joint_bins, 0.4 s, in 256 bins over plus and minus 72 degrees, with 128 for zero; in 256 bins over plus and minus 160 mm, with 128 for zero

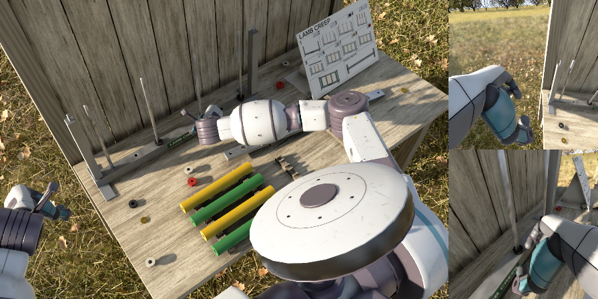R joints 99 38 -91 91 24 -80 148, 902 -212 97, 54 19 -82, 33 -94 0, 26, tips 24 26 133, 25 91 135, 9 55 93. L joints 101 86 -56 127 73 -67 78, 637 361 435, 19 -42 -89, -91 -41 0, 25, tips 24 -27 133, 25 -90 135, 9 -54 92. Torso joints 424. Base. Camera -44 285 1326, 51 -32 -80, -57 -82 -4

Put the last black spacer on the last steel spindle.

126 120 124 138 123 124 130 57 128 128 128 128 128 128 128 128 128 128 128 128 128 128 128 128 54 128 128 128 128 128 128 128 128 128 127 128 128 128
